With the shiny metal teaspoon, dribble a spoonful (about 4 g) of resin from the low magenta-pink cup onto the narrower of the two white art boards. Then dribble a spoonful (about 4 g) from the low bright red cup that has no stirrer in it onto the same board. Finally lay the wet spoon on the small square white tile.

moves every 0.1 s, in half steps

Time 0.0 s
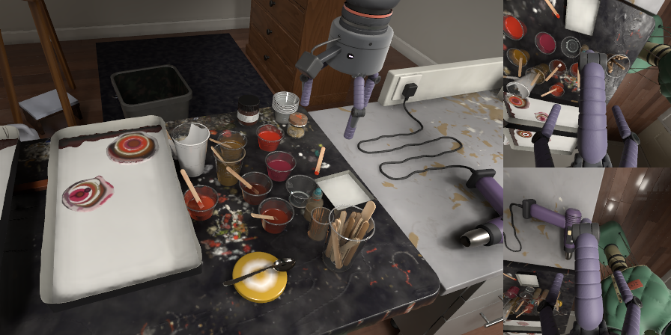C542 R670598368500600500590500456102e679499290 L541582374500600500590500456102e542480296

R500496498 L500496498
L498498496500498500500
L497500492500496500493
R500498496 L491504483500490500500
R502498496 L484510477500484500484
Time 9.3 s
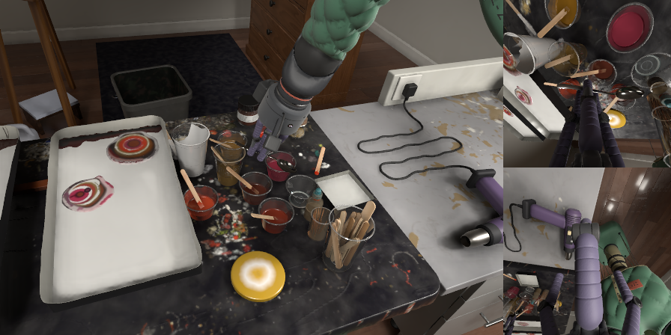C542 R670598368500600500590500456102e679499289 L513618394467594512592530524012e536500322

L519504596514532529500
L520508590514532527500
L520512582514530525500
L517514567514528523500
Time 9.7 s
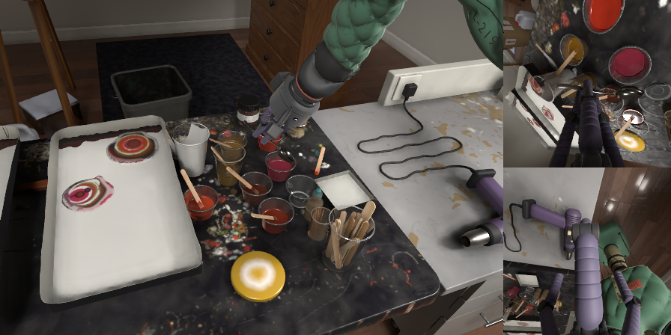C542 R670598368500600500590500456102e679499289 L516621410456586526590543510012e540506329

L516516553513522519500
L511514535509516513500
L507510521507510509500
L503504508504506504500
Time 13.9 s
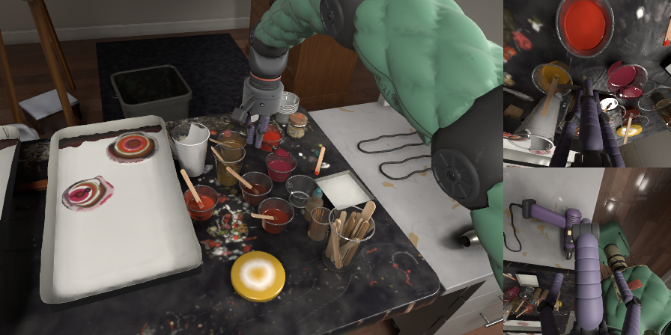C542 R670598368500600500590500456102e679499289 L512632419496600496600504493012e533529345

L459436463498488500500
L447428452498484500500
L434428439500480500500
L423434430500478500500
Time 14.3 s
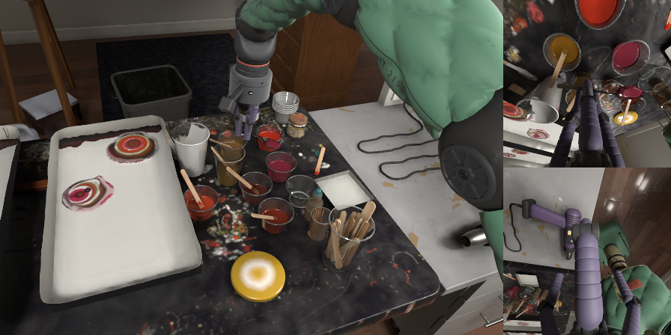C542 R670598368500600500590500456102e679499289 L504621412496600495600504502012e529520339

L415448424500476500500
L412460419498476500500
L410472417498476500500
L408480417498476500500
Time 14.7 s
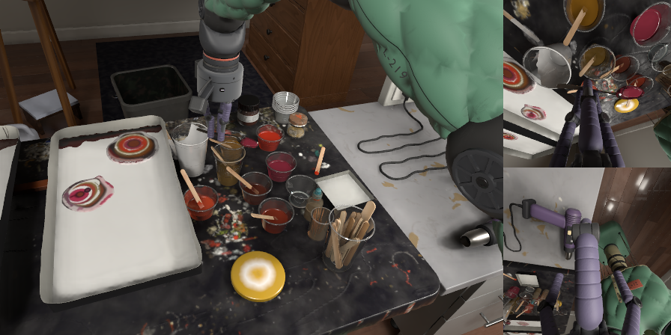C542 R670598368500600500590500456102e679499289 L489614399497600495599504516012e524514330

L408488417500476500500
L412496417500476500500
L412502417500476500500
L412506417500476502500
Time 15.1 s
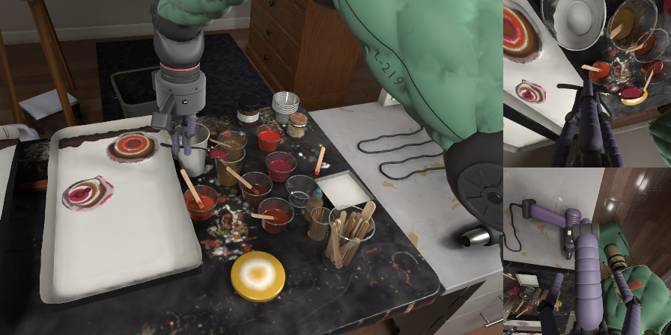C542 R670598368500600500590500456102e679499289 L474613385498600494595503530012e518512324

L410508417500476506500
L410508417501476510500
L412508415501476514500
L416506418501476516500
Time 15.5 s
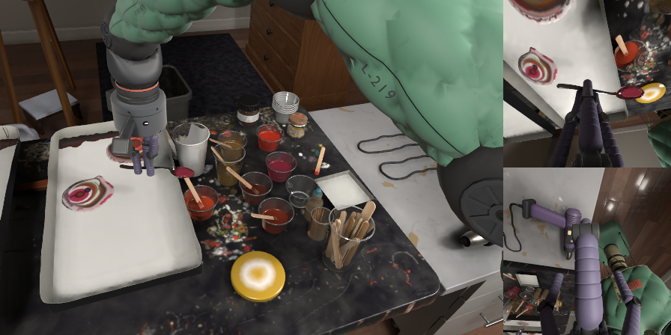C542 R670598368500600500590500456102e679499289 L458616372495600494590507543012e513512318

L423504422501478520500
L433500431500480524500
L446492442500484530500
L463486455499488536500
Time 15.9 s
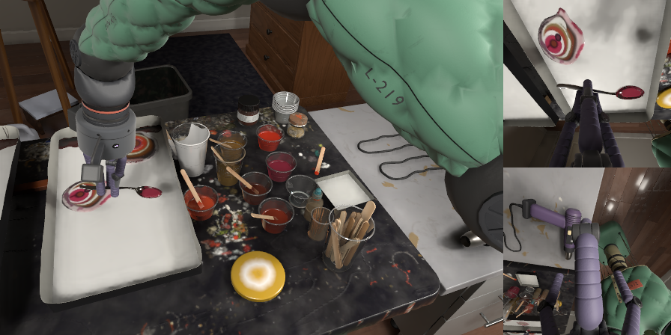C542 R670598368500600500590500456102e679499290 L447617361485599494584516553012e511510313

L482480471499494540500
L499476486499496544500
L512472495497500546500
L518472499499500546500
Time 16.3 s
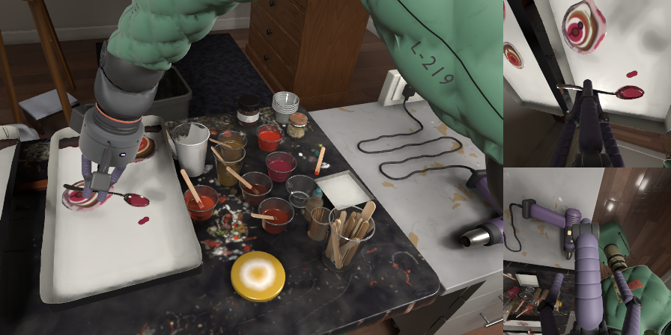C542 R670598368500600500590500456102e679499290 L444614356460591491574538556012e516504311

L522474500499500546500e530476504
L522474500499500548500e527484508
L524476502499500548500
L526478502499500548500
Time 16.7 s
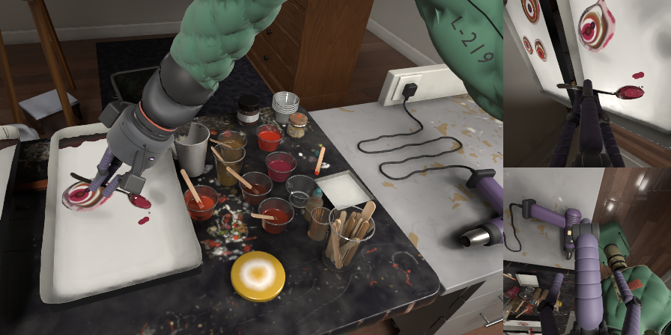C542 R670598368500600500590500456102e679499290 L447610356440579491563555555012e521500311

L528480500499500548500
L528482500499500548500
L526484500499502542500
L522488502499502536500
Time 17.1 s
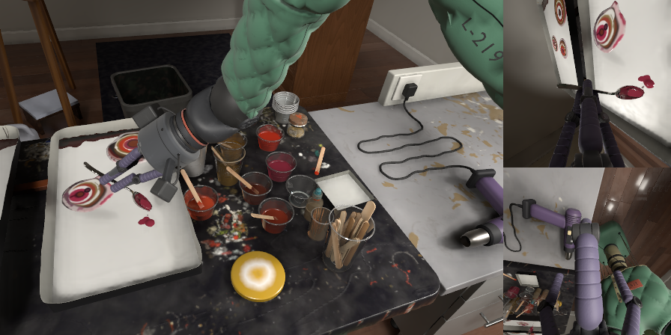C542 R670598368500600500590500456102e679499289 L452607357419557490544572554012e524503314

L518490499500500526500
L512492499501500518500
hold
hold
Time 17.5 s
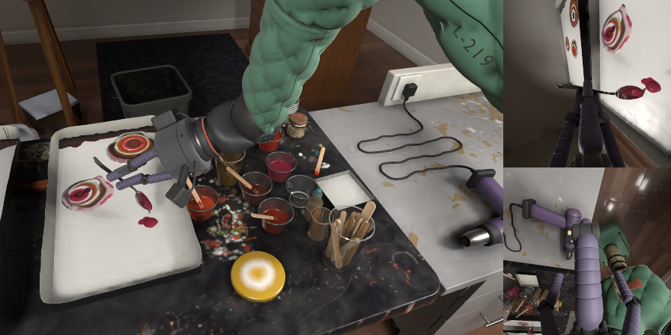C542 R670598368500600500590500456102e679499289 L455607357412547490535577554012e525505317

hold
hold
hold
hold
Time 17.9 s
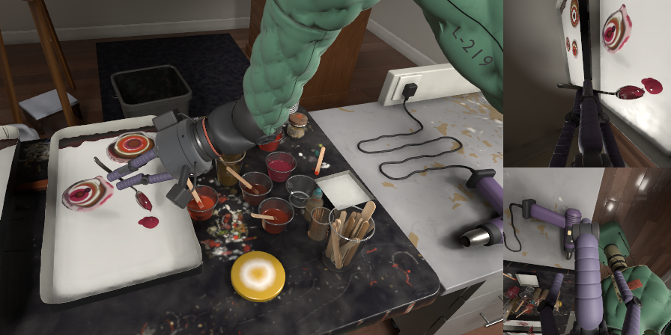C542 R670598368500600500590500456102e679499289 L455607357412547490535577554012e525505317

hold
hold
hold
hold
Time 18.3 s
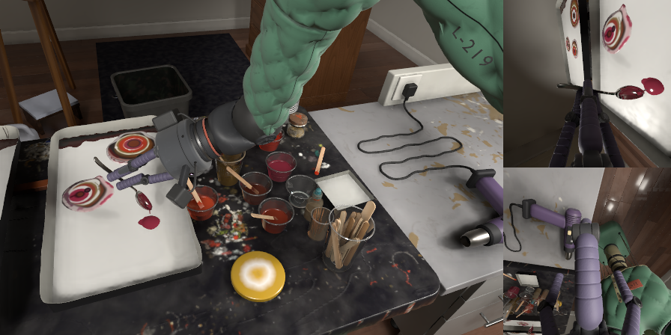C542 R670598368500600500590500456102e679499289 L455607357412547490535577554012e525505317

hold
hold
hold
hold
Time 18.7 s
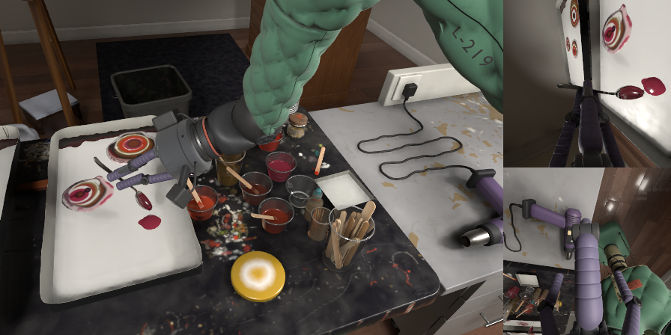C542 R670598368500600500590500456102e679499289 L455607357412547490535577554012e525505317

hold
hold
hold
hold
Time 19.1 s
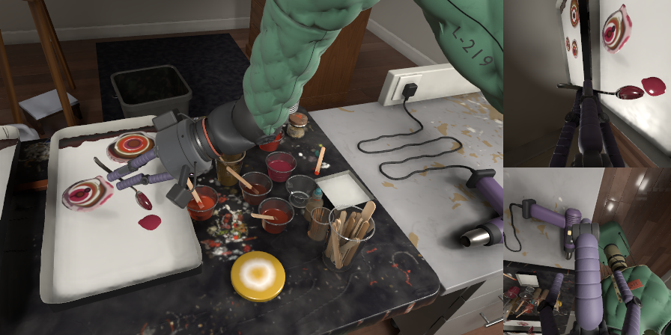C542 R670598368500600500590500456102e679499289 L455607357412547490535577554012e525505317

L498496496500500498500
L496498498500500494500
L490500497501500486500
L484502497502500476500
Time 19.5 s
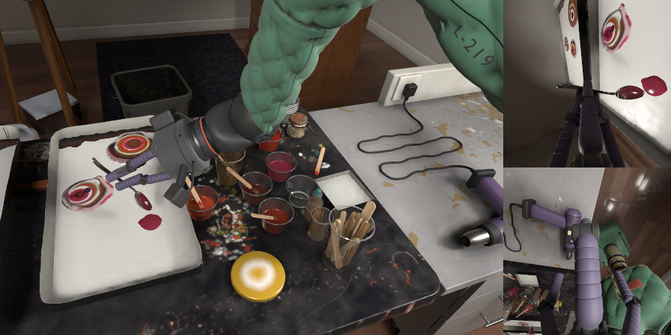C542 R670598368500600500590500456102e679499289 L454607357414549490537576554012e525505316

L478504494502500466500
L474506494503500460500
L474510496503500456500
L476512496503500454500
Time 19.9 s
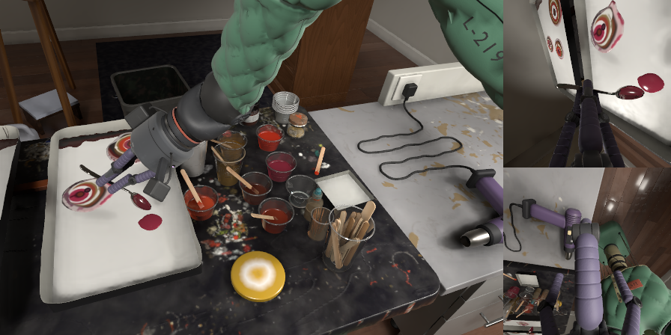C542 R670598368500600500590500456102e679499289 L450609357426566490552566555012e523501313

L480512501503500454500
L488510505503502458500
L503506516503504464500
L520504526502506472500
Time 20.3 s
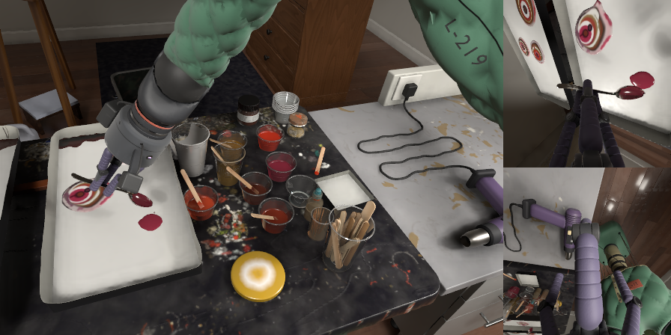C542 R670598368500600500590500456102e679499289 L447611358444583492567550555012e520501311

L543500539501510480500
L562498553501514488500
L577494566500518494500
L587494573500522498500
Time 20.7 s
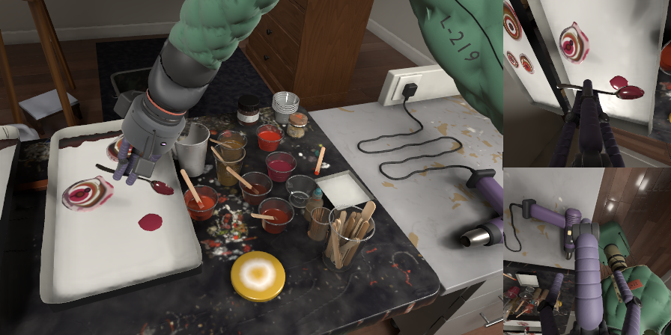C542 R670598368500600500590500456102e679499289 L456612366452587496575544550012e521500313

L593496577500524500500
L594498579500526500500
L594502579500526500500
L594502579502528502500
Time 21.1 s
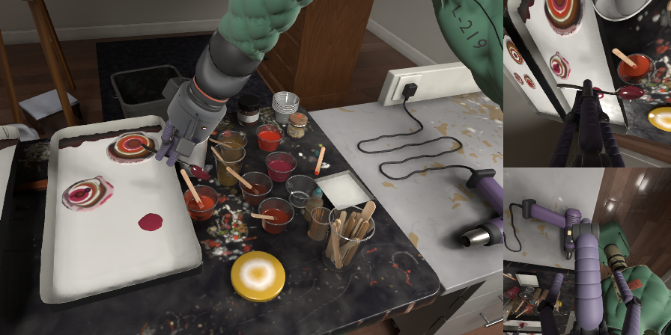C542 R670598368500600500590500456102e679499289 L472612380451587502581544539012e526500317

L593504577502526504500
L595506575504526506500
L595508575504526506500
L595510575505526508500
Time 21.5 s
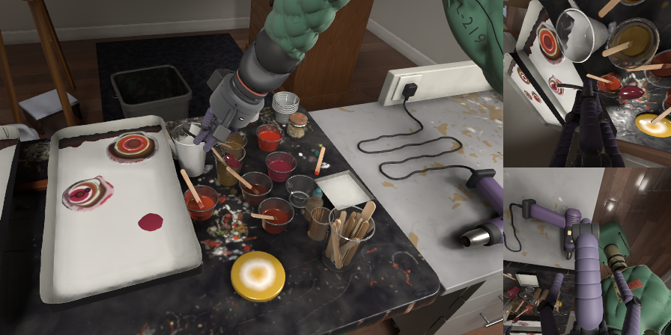C542 R670598368500600500590500456102e679499289 L488613393450586511585546527012e532502323

L595514573505526510500
L595520571505526510500
L593524569507526511500
L590530565507526511500
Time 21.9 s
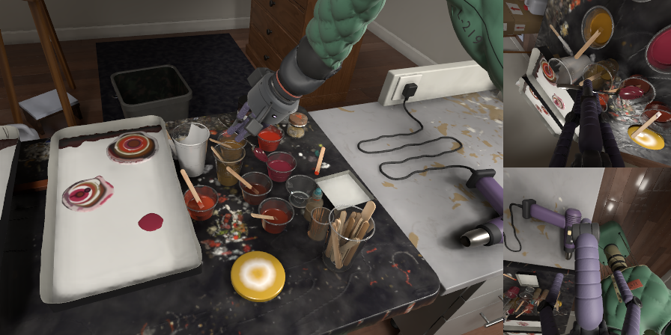C542 R670598368500600500590500456102e679499289 L502616404447583519585550517012e537506330

L578530558507522509500
L567528547506520506500
L550520534504514504500
L535514521504510504500
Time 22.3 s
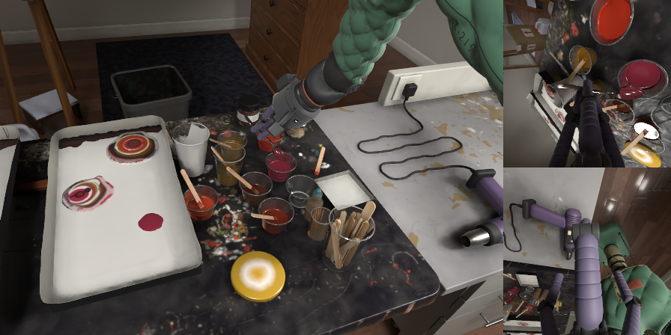C542 R670598368500600500590500456102e679499289 L514622414446579528584554507012e542511336

L517504511
L508502503
hold
hold
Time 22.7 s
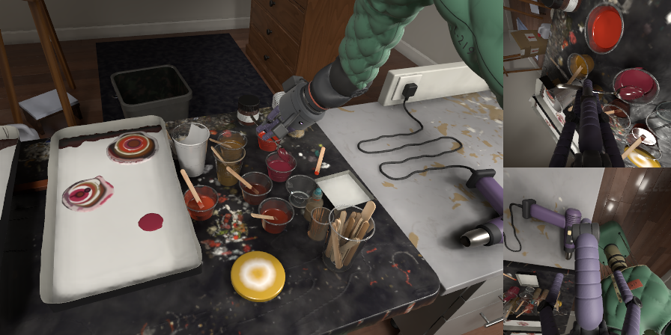C542 R670598368500600500590500456102e679499289 L518624416446578531583555506012e543512337

hold
L500514496502504496500
L500534494502508494500
L500548494502508494500
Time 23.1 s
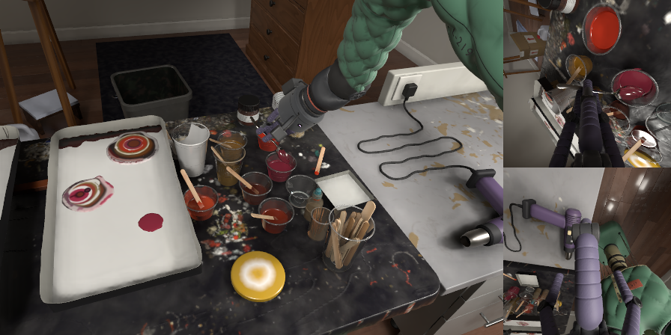C542 R670598368500600500590500456102e679499289 L518626416448579533584554504012e543513337

L500548496502504496500
L502540496
L502532496
L502520496
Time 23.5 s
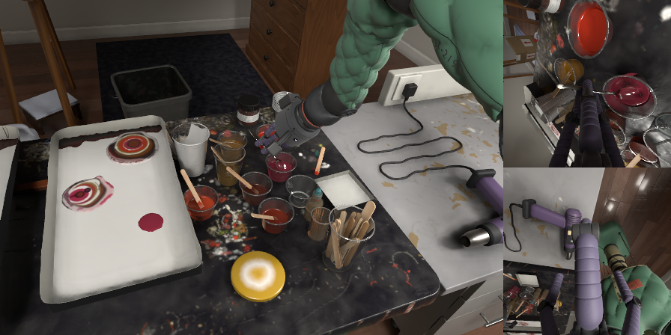C542 R670598368500600500590500456102e679499289 L518634416450579534585552503012e542518339

L500510496
hold
L500498496498500498500
L496498500491500487500e487494511
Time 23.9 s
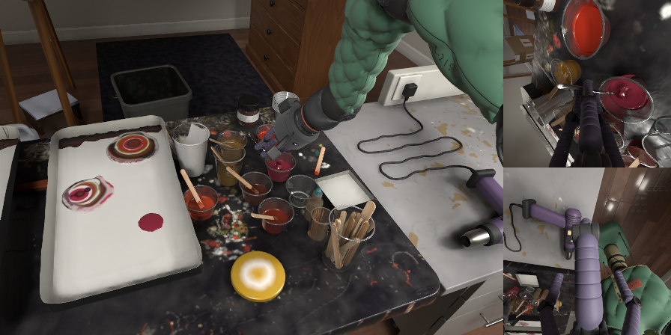C542 R670598368500600500590500456102e679499289 L518636416450580534585552503012e542519340

L492498501482500475500
L490498505474500466500
L489498507473500462500
L491498507473500460500
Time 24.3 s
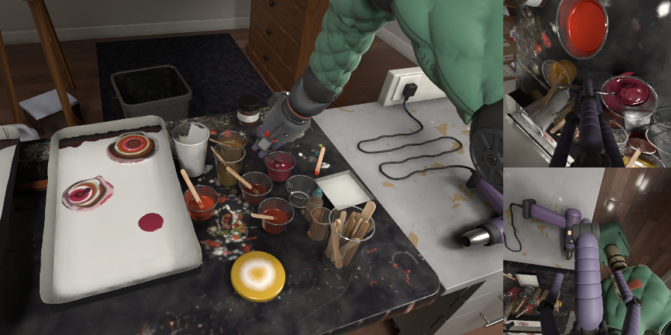C542 R670598368500600500590500456102e679499289 L516637416461589525591541499012e538518341

L493498508473500460500
L494500506471500458500
L494500506467500452500
L496494504473502456500
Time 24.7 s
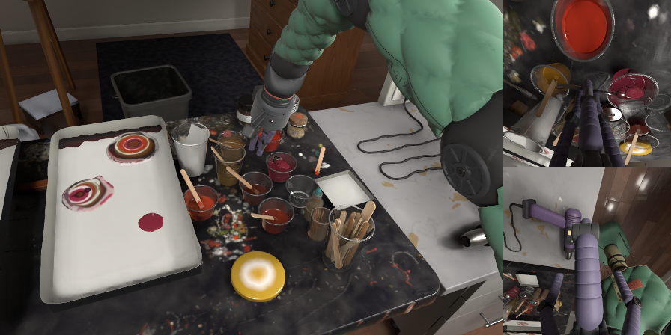C542 R670598368500600500590500456102e679499289 L514637418486599506599515494012e534525344

L500482504484502471500
L502476502
L502476498498500496500
L500482498
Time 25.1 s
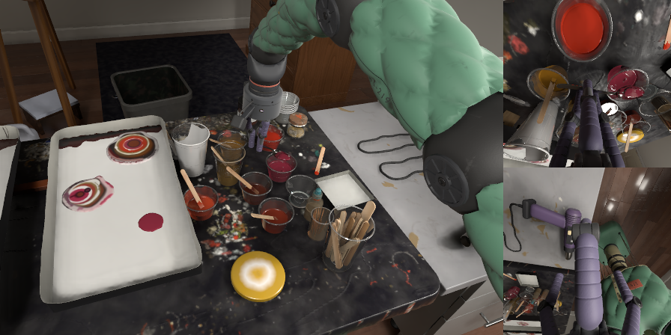C542 R670598368500600500590500456102e679499289 L514635419499600499600501493012e532529345

L500488496
hold
hold
hold
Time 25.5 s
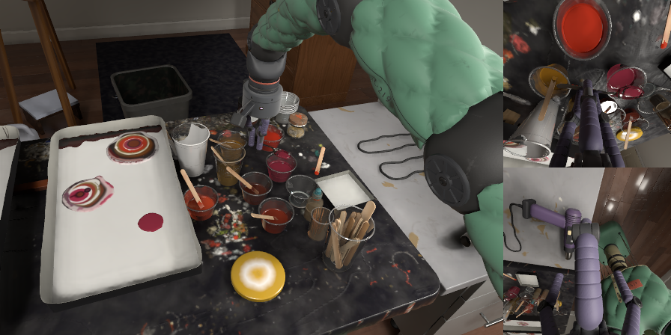C542 R670598368500600500590500456102e679499289 L514634419499600499600501493012e532528345

hold
hold
hold
hold
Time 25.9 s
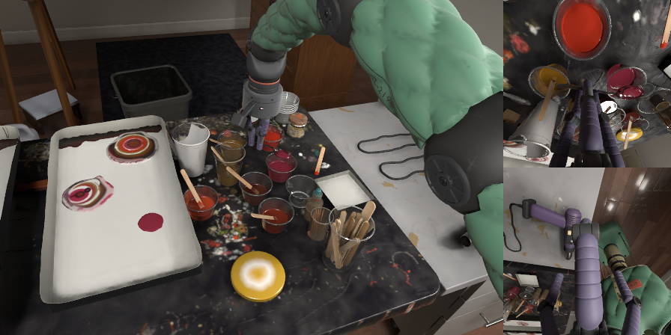C542 R670598368500600500590500456102e679499289 L514634419499600499600501493012e532528345

L498488496
L494480494
L485464485500496500500
L474450476500494500500
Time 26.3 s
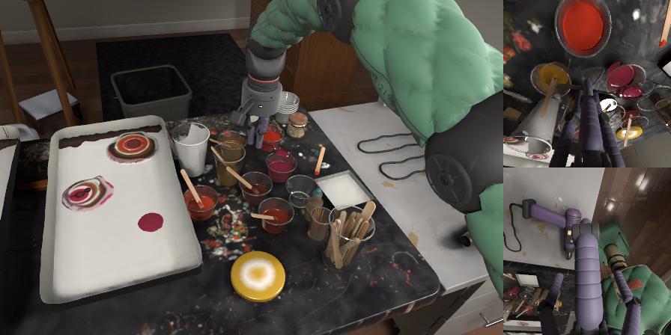C542 R670598368500600500590500456102e679499289 L513632418499600499600501493012e532527344

L459434463500488500500
L445428452500484500500
L434428439500480500500
L425436430500478500500
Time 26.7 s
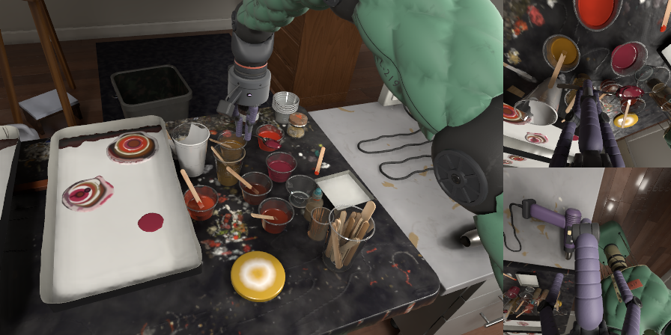C542 R670598368500600500590500456102e679499289 L504621411499600499600501502012e528518338

L415448424498476500500
L409460421498476500500
L408472419498476500500
L408482417500476500500
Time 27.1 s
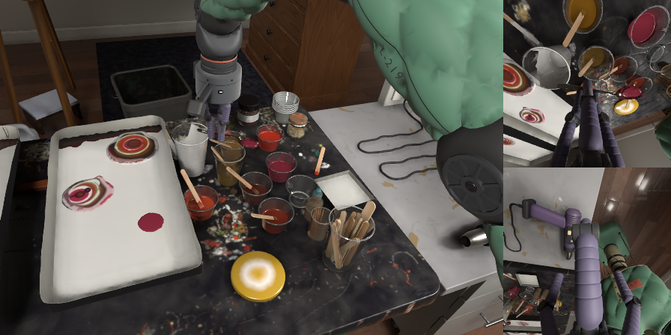C542 R670598368500600500590500456102e679499289 L489614399499600498599501515012e523512329

L410490417500476500500
L412496417500476500500
L412502419500476502500
L412506417500476502500
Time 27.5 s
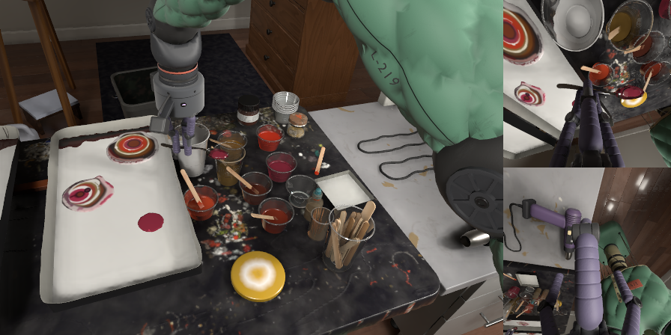C542 R670598368500600500590500456102e679499289 L474614385500600499596501529012e517510322

L410510417500476506500
L410510417501476508500
L412508417501476514500
L416506418501478516500
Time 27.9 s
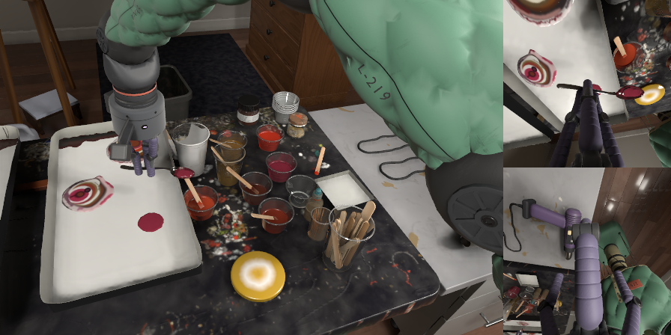C542 R670598368500600500590500456102e679499289 L459616372496600499590504543012e512510316

L421502422500478522500
L431498431500480526500
L448494444500484530500
L463486457499488536500
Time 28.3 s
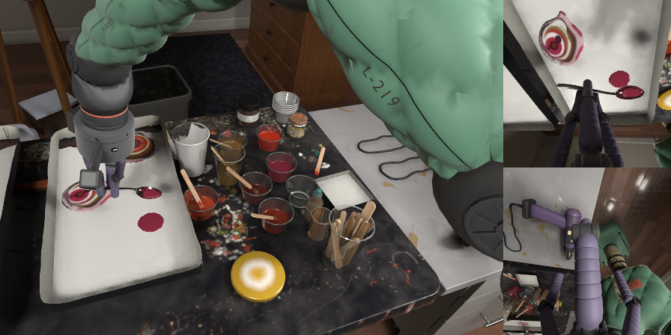C542 R670598368500600500590500456102e679499289 L446617360483598498583516553012e511508312

L484480473499492540500
L499474486499496544500
L512472495499500546500
L518472497499500546500
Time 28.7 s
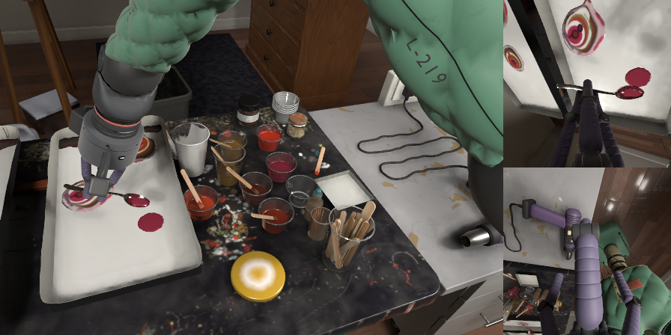C542 R670598368500600500590500456102e679499289 L444614356463593496576533556012e516502310

L522474500499500546500
L522474502499500548500
L524476502499500548500
L526478500499502548500e517500519
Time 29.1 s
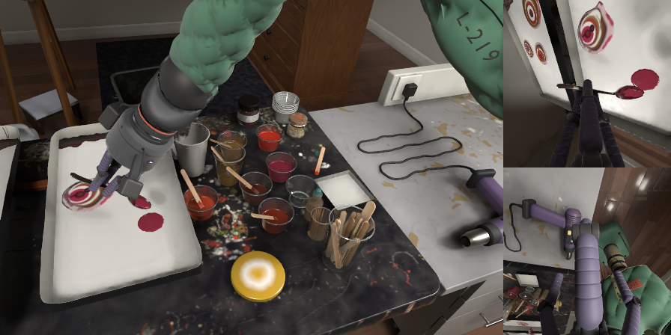C542 R670598368500600500590500456102e679499289 L448610356437577495563555555012e521499310

L526478500500502548500
L528482502500502548500
L526484502501500542500
L522488502499500536500
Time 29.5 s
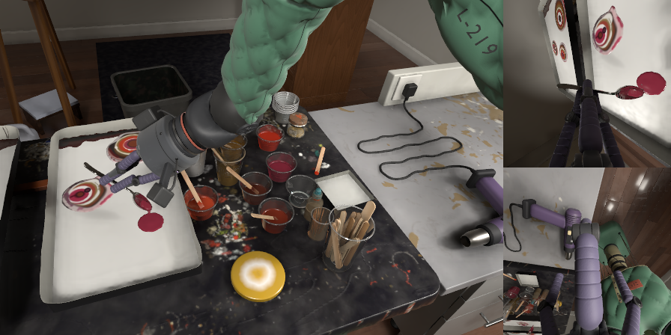C542 R670598368500600500590500456102e679499290 L453608357418558495547570554012e523500314

L516490499500500526500
L512492499499500518500
hold
hold
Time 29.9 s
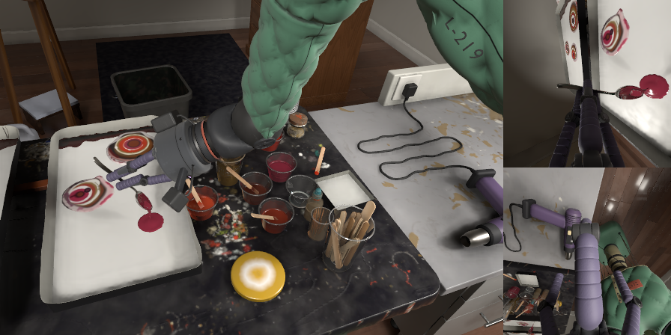C542 R670598368500600500590500456102e679499289 L455607357412548495538575554012e524503317

L502496496500500502500
hold
hold
hold
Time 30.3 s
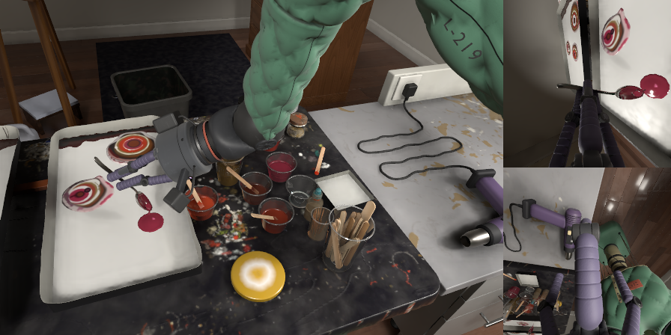C542 R670598368500600500590500456102e679499290 L455607357412546495537576554012e524503317

hold
hold
L500496498
hold
